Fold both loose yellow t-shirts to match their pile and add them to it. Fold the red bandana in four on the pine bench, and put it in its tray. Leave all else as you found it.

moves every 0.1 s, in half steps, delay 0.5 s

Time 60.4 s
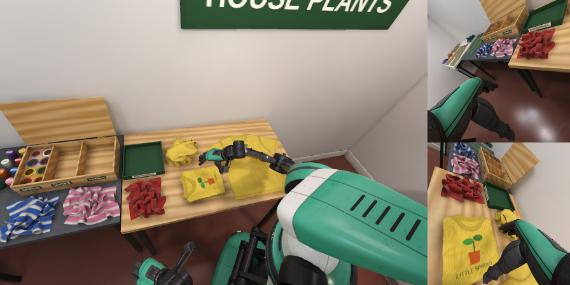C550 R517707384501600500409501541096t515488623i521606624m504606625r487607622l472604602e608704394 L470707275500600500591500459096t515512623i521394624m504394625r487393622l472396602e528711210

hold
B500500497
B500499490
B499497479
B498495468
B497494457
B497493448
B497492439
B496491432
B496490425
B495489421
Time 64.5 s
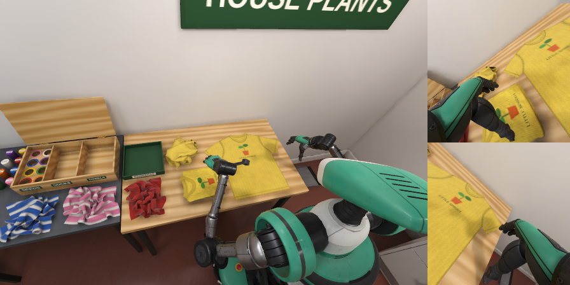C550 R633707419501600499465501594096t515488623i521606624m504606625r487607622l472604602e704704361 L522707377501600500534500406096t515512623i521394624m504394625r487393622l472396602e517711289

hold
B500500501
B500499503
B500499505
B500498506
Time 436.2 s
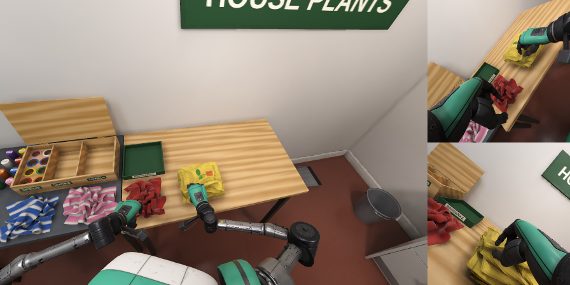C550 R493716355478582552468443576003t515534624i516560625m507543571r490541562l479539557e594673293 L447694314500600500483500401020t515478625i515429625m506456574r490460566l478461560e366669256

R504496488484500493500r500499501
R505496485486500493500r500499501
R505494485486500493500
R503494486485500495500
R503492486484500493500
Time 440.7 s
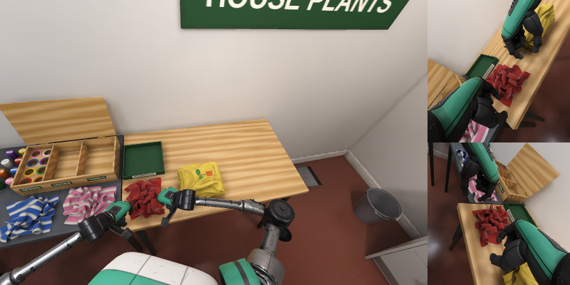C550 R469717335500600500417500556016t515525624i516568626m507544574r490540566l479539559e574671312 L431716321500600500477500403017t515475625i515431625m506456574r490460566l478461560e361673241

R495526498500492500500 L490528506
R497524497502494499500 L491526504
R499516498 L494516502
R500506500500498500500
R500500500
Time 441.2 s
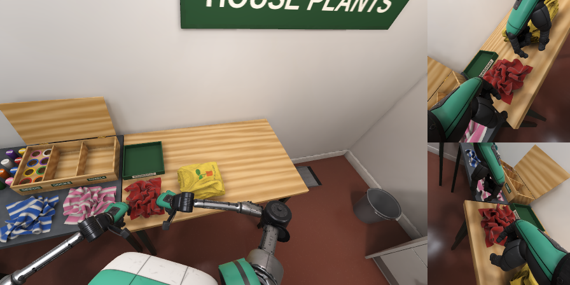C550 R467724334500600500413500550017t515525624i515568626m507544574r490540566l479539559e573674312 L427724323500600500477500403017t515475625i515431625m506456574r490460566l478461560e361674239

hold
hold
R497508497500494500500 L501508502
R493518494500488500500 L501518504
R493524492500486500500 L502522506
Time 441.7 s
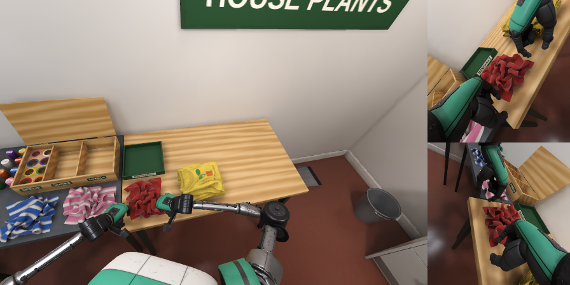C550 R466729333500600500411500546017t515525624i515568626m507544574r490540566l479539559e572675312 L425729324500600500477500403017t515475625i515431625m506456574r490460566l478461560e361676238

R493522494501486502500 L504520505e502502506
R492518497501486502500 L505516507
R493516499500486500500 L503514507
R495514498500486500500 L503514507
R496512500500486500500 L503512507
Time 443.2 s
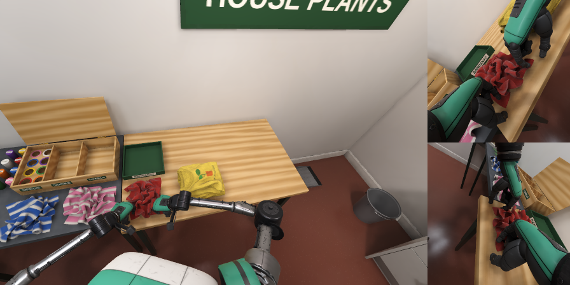C550 R462737335500600500403500526017t515525624i515568626m507544574r490540566l479539559e568677314 L427737330500600500477500403017t515475625i515431625m506456574r490460566l478461560e364680243

Lt501499500i499500500
Rt499502500i500498500 Lt501497500i500502500
Rt499503500 Lt501494499i500504499m500500499l501500499
Ri500497500 Lt501489498i501509498m500500497r500500497l501500497
Rt500505499i501494499 Lt502484496i502513497
Rt501510498i502488497m500500497r500500498l500500498 L499504503t502486496i502511497m500500497r500500497
Rt501513497i502486496r500500497l501500497 Lt501490497i501508498m500500497r500500497l501499497
R498502501t501509498i501492498m500500497 Lt500499500i499500500m500500497r500500497
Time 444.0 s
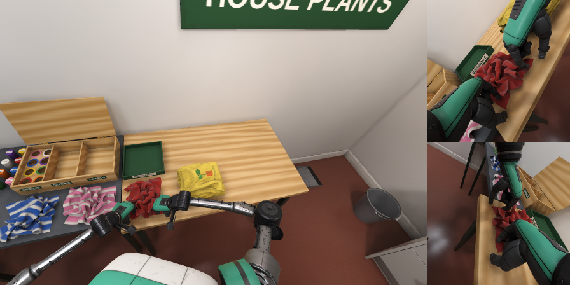C550 R462738335500600500403500526016t515525625i515568626m507544574r490540566l479539559e567678314 L428738330500600500477500403017t514476625i515432625m506456574r490460566l478461560e364680244

Rt500497501i499507502m500500502r500500502l500500502 Li499499501m500500497
Rt499493502r500500502l500500502 Lt500500501i500500501m500500497r500500497l500500498
Rt499495502i499507502r500500502l500500503 L501500502t500498500i500502500m500500497l500500498
R498500501t500501500i500498500l500500501 Lt500496499i500504499m500500497r500499497l500500498
Rt501507498i501491498m500500497r500501498l500500498 L501500504t500496499m500500497l500499498
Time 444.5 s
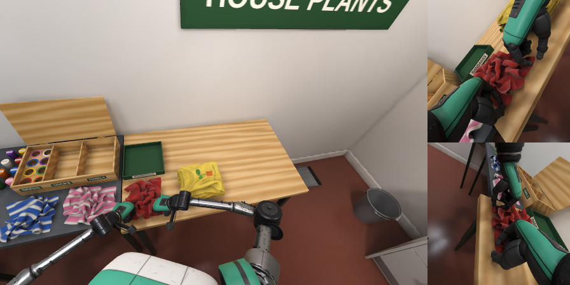C550 R462739335500600500403500526002t515533623i516557623m507544572r490540564l479539558e567678314 L428738330500600500477500403000t516460621i517446622m507456570r490460563l479461556e364681244

Rt501513496i502486496r500500497l501500497
R498500501m500500497 L501500502t500496499i500503499m500499498r499499499
R496500501t500508498m500500497r500500497l501501497 L501500502t501495499i501504499l500499499
Rt499493503i499507503m499500503r500500503l500500503 Lt501494499i501505499r499499499
Ri499507502 L501500502t501494498r500499499
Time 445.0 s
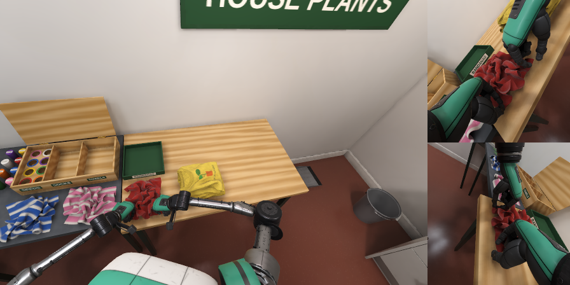C550 R461739335500600500403500526006t515532624i516561625m507544574r490540566l479539560e567678314 L428738330500600500477500403000t516460622i517447623m507456566r490460559l479460553e364681244

R497498499t500499500i500500501m500500503r500500503l500500502 L499500503t501493498i501506498r500498499
Rt501508497i501491497m500500497r500500498l500500498 Lt501492497i501507497
R498502501t502512496i502487496m500500497
Rt501510497m500500497r500500497l501500497
Rt501506499i501495498m500500497r500500497
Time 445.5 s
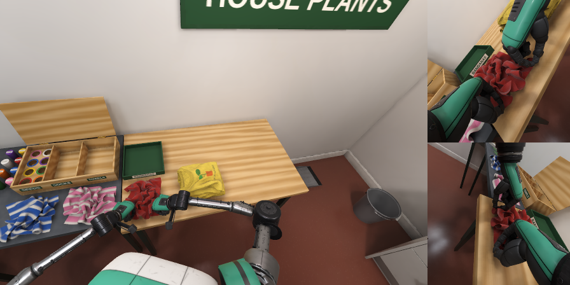C550 R461739336500600500403500526000t515540622i517553623m507544570r490540562l479540556e566678314 L428738331500600500477500403000t516459622i517448623m507455563r490459557l478459551e365681244

Rt499495502i499506502m500500504r500500503l500500503 L501500502
Rt500500501i499500500m500500504r500500503l500500503
Rt499497502i499504502r499500504l500500504
R500500500t500502500i500499500l500500501
Rt500507498i501493498m500500498r500501498l500500498
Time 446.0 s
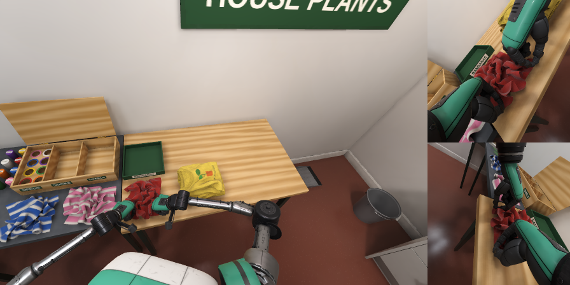C550 R460739336500600500403500526000t516541622i517551624m506544571r490540563l479539557e566678314 L428738331500600500477500403000t516458622i517448623m507455563r490457556l478458551e365681244

Rt501513495i502487495m500500497r500500497
Rm500500497
Rm500500497r500500497l501501497
Rt500501501i500499501m500500503r500500503l500500502
hold
Rt500502501i500498500
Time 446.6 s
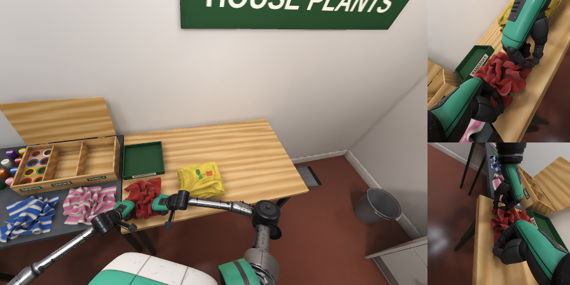C550 R460739336500600500403500526000t515541624i517552625m506544573r490540565l479539558e566678314 L428738332500600500477500403000t515458622i517448623m507455563r490457556l478458551e365681245

R500500500500502500500t500505500i501495498
R501498502500506500500t500506500 L500496500
R503492501500510500500 L499490498
R504488500500508500500i501496499 L497486499
hold
L499496498
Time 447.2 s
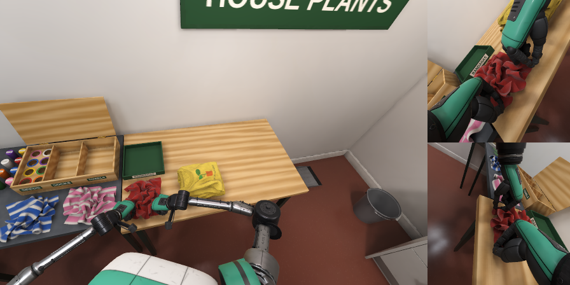C550 R460738336500600500404500526000t515541625i516552626m506544574r490540566l478539559e566678314 L428738332500600500477500403000t515458622i517448623m507455563r490457556l478458551e365681245

Ri501494498 Lt500503502i499496502m499501511r500503510l501503509
Rt501506498i500496499 L500500500t500502502i499497502
Rt502512496i501492497m500500499r500500499 Lt500501502i499498502
Rt502517494i502486495m500500497r500500497l501500497 Lt500498501i500502501
Rt502519493i503482493 Lt500497500i500503500
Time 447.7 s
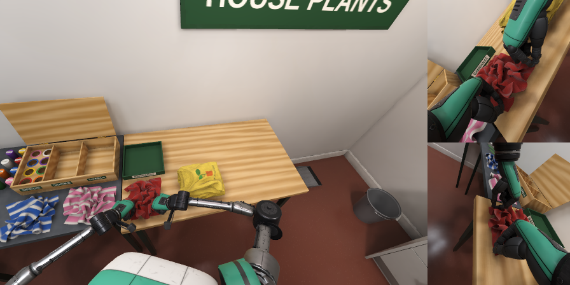C550 R461737336500600500405500531000t514542626i517554626m506544574r490540566l478539559e567678314 L428736331500600500477500403000t515458622i517448623m507455563r490457556l478458551e364680244

Rm500500497r500500497 Lt500497500i501505500
Rm500500497r500500497l501501498 Lt500494498i501506498l500499499
Rm500500497r500500497l501501498 Lt501489496i502511496m501500497r500500497l500500498
Rm500500497r500500497l500500498 Lt501494498i501505498l501500497
Rm500500497r500500497l500500498 Lm500500497r500500497l501500497
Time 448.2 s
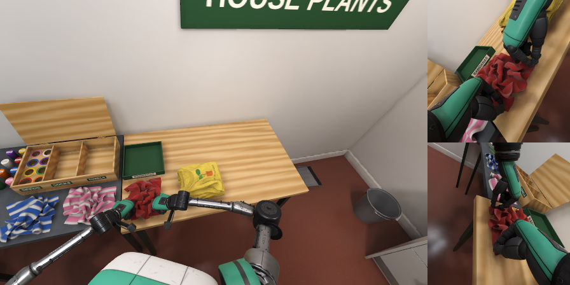C550 R461737336500600500405500531000t514544625i517554626m506544572r490540564l479539558e567678314 L428736331500600500477500403000t515459624i516445626m506456574r490460566l479461560e364680244

Rm500500497l500500498 Lm500500497r500500497
Rm500500497r500501497l500501498 Lm500500497r500499498l500499498
Rm500500497l500501498 Lt500496499r500499498
Li500504499r500499499
Rm500501498r499501499l500501499
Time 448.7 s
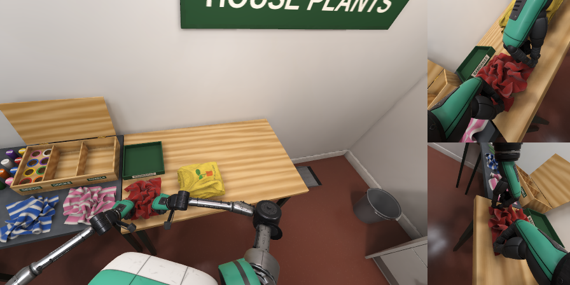C550 R461737336500600500405500531000t514545625i519554626m506544568r490540560l479540554e567678314 L428736331500600500477500403000t515458624i517447626m507456571r490460563l479461557e364680244

hold
Rr500502499
hold
Rr500502499
Lt501496498
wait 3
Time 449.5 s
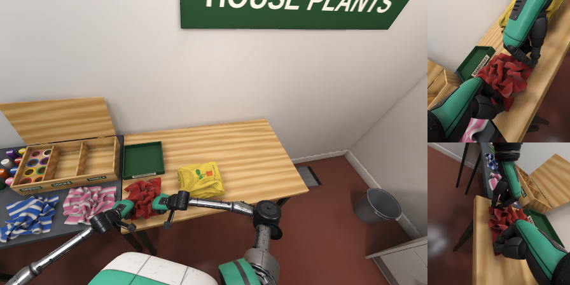C550 R461737336500600500405500531000t514545625i519554626m506545563r490542556l478542551e567678314 L428736331500600500477500403000t515458624i516447626m507456568r490459561l479460555e364680244

Lt500496499
Li501503499
hold
hold
hold
Lt501497499
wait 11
R502488499500496500500t502516495i500484494r500500501 L500488500500494500500t500498499i500502499
R503480497500490500500t502509497i500488496m500498503r500498504l500499501 L498478501500488500500t500500499i500500499m500500503r500500502l500500502
R503476497500488500500t501496499i498499498m500499508r500497508l501498505 L498474501500486500500t500508500i499493500m500500505r500499503l500501504
R501480497500488500500t501497500r500498505l501498508 L497480499500486500500t500506500i500495500m500500506r500500504
R500484496500486500500t500493499i498507500m500500506r500499503 L498486501500486500500t500510500i499491500r500500502
R499488496500484500500t501501499i499502500m500500505r500500502 L498490501500486500500t500504500i499496500r500500502l500500501
R498490494500482500500t501496499i498510501 L498492501500486500500t500508500i499493500r500501501
R498490494500482500500t501502500i500502500r500500502 L498492501500486500500t500504500i499496500
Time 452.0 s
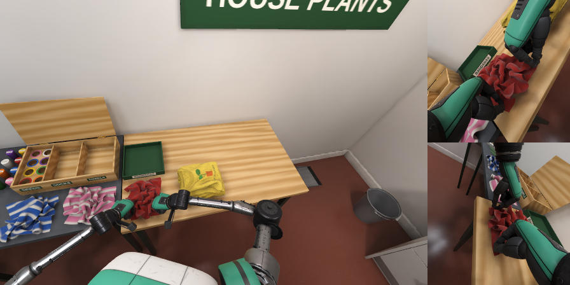C550 R461735336500600500404500528000t514544625i518553626m506545563r490543557l478542551e567677314 L428734332500600500481500402000t515459624i517446626m507456568r490459561l479460555e364680245

R498492494500482500500t500496500i499508500r500500502 L498492501500486500500t500506500i499494500r500501501
R496492495500482500500t500501500i500502500r500500502 L498494501500486500500t500503500
R496494495500482500500t500495499i499508499 L500494500500486500500t500505500i500494500
R498496494500482500500t500500499i500501500 L500496500500486500500i500497500
R499496496500482500500t500495500i499506500 L499498498500486500500t500505500i500495500
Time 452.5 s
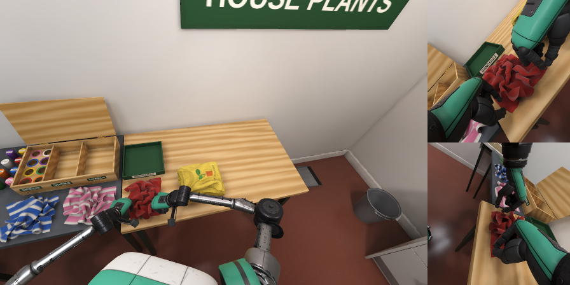C550 R461731335500600500401500515000t515538625i517552626m506544574r490540564l479539559e567675315 L427731332500600500493500400006t515468624i516438625m507456574r490459565l479461559e365680246

R499496498500484500500t500490500i499510500 L499498498500488500500
R497498499500490500500t500486500i499513499 L500498500500492500500
hold
R500500500i500506500
hold
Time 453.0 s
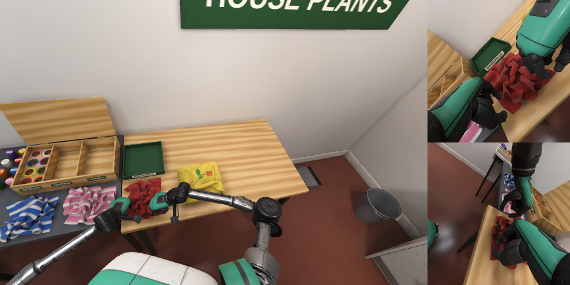C550 R460730333500600500400500499001t515535624i516559626m506544574r490540566l479540559e566675316 L426729332500600500506500400017t515475624i515430625m507456574r490460566l478461559e366681247

hold
Li500501500
hold
hold
R497508497500502500500 L496508501500492500500t500498500i500503499
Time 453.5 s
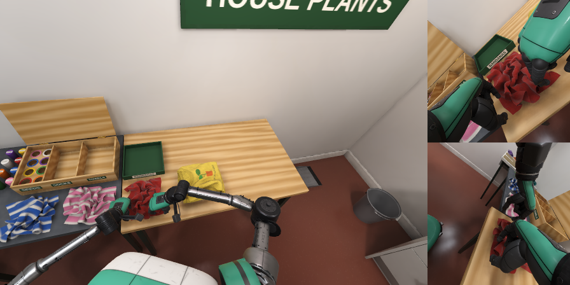C550 R460729333500600500400500492021t515522624i515571625m506544574r490540566l479540559e565675316 L426729332500600500512500401022t515479624i515427625m507456574r490460566l478461559e366682248

R492518497500504500500 L491516504501484502500t501493500i501507499m500500498r500499498l500500499
R490524497500506500500t500505500i500495499m500500499r500500499 L491520504501480502500t500500501i500501500m499500500r500499500l501500500
R490522497500506500500t501502500i500499500m500499500r500500501 L491516506500480500500t500497500i500504500m500500499r500500499l500500499
R490518497500506500500t500504500i500496500m500500499r500500499e493500503 L493516505500480500500t500503501i499497501m500500501r500500501l500500501
R492514497500506500500t500499500i500501500m500500501r500500501 L495514504500480500500t500501500i499499500
R496510500500506500500 L497512503500480500500t500501500i500498500
R497510499500506500500 L500508504500482500500
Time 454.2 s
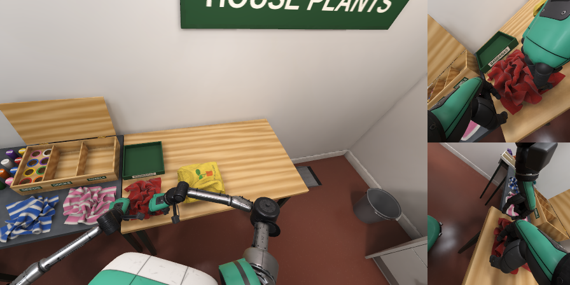C550 R459732333500600500400500494022t515521624i515572625m506544574r490540566l479540559e564676316 L425731332500600500519500402016t515475624i516432625m507456573r490460565l478461559e367683248

R498508505 L500506506
R496504512 L505506507500496500500
R496502521 L507504506
R494502524 L509504505
R494502522 L509504505e504498509
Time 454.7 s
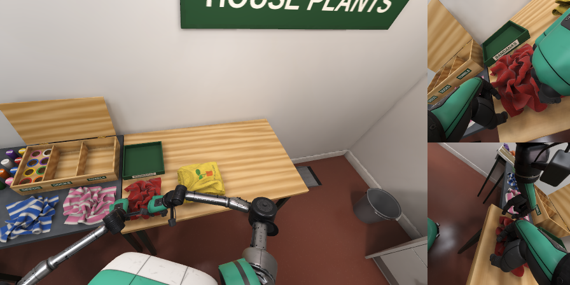C550 R457736332500600500400500499019t515523624i515570625m506544575r490540566l479540559e563677316 L424735334500600500536500407019t515477624i515430625m506456574r490459566l478461560e370686250

R495502515 L508504503
R497504510 L503504503
R499506503t500501500 L502506499
R500508500t500506499i500495499m500500498r500500498l500500499 L500508500
R500510500t501512498i501489498m500500497r500500497l500500497 L500508500
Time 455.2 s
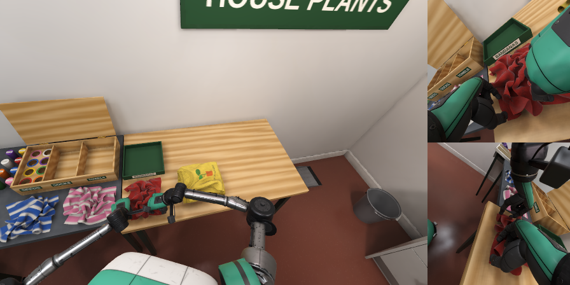C550 R456737336500600500400500500019t515523624i515570625m506544575r490540566l479540559e561677317 L425737335500600500539500408018t515476624i515430625m506456574r490459566l478461560e372688253

Rt501514497i501487497
Rt501509498i501492498m500500497r500500497
Rt500503500i500498500m500500497r500500497l501501498
R500502500t500498501i500503501m500500497l501501498
Rt500496502i499504502m500500497r500500497l500501498 L499506498
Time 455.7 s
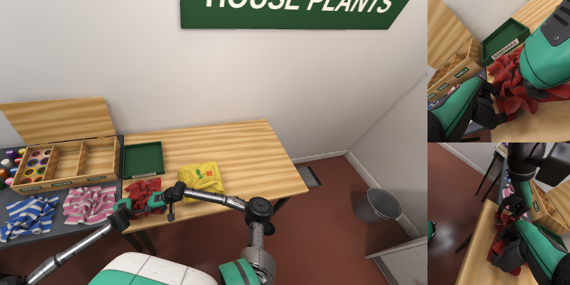C550 R456738338500600500400500500015t515526624i516568625m506544574r490540566l479540559e559678317 L426738336500600500539500408019t515477624i515430625m506456574r490459566l478461560e372688254

Rm500500497r500501498l500500498 Li499500501
Ri499503501m500500499l500500499
Ri499502501m500500501r500501501l500499501 Lt501500501
Rm500500502r500500502l500499502
Rt500497501m500500502
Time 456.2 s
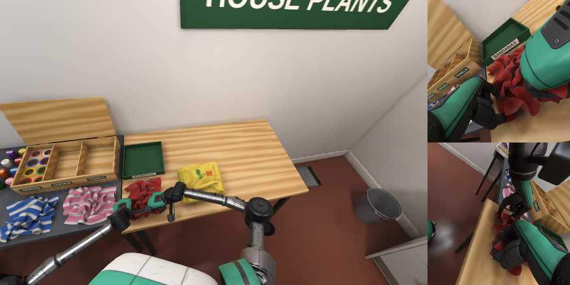C550 R456739338500600500400500500001t516535622i517560623m506544569r490540561l479540555e559678317 L426738336500600500539500408019t515477624i515430625m506456574r490459566l478461560e372688254

Rt500494501i500504501m500500502r500500502l500500502 Li500499500
Rt499491501i499507501m500500505r500500502l500500503 Lt501501500
R500504500t499490501i499509501
Rt499491501i499508501m500499503r500500502
Rt500492501i500507500m500500502r500500502l500500501
Ri500505500 Lt501501500i500500499
Rt501494501i500504500r500500502l501500501
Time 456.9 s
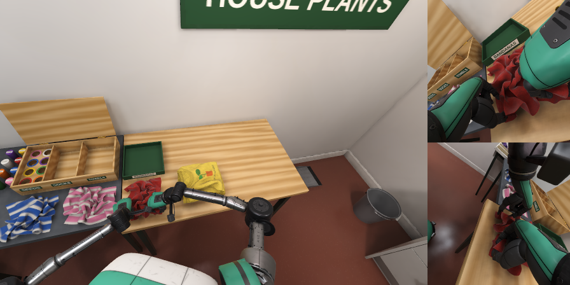C550 R456739338500600500400500500005t516533623i516562625m507544569r490541562l478540556e559678317 L426738336500600500538500408018t515476625i515430626m506456574r490459566l478461560e372688254

R501504502i499500500
Ri500498500 Lt501502500
Rt500494500i500499500 L498504501
Rt500495500 Li500500501
Rt500495500 Lt500498500
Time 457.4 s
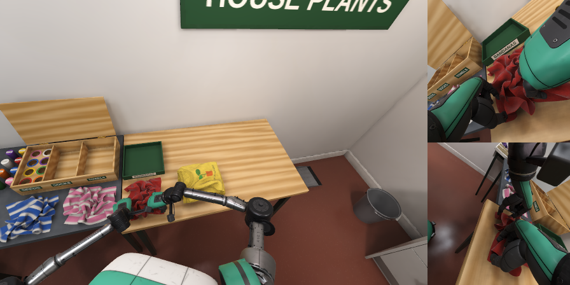C550 R455738338500600500400500500019t514524624i515572625m507543574r491541565l478540559e559678317 L426738336500600500539500408018t515476625i515430626m506456574r490459566l478461560e372688254

Lt500493499i501505499m500500498r500500499l501500499
Lt500488498i501509498m500500497r500500497l501500497
Rt500504500i500495500m500500499r500500499 Lt500492499i501506499m500500497
R502502499t501510499i501491499m500500497r499500497l500500498 Lt500497500i500502500m500500497r500500497
Rt501514498i502488498 Lm500500497r500500497l500500498
R501504497t501510498i501492498m500500497r500500497l500500497 Lt500502501i499498501m500500497
